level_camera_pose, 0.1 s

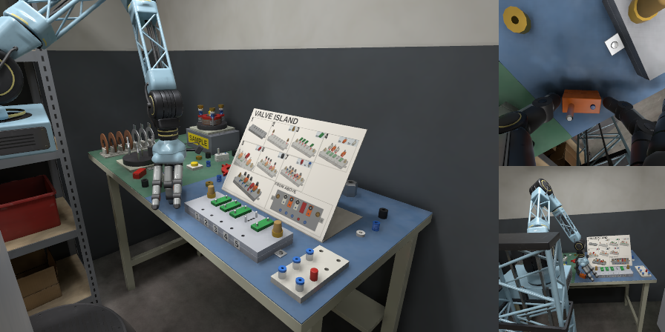R -245 416 895, 0 100 -2, 7 -2 -100, 68, tips 0 -47 176, 30 124 157, 0 45 178, -30 122 159. Base. Camera 443, 0 35 94, 100 0 0
R439604474500600498507498400068t500500500i500500500m500500500r500500500 B500500500

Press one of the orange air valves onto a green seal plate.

R438604474500600498508498400059t500504500i500501500m500496500r500503497
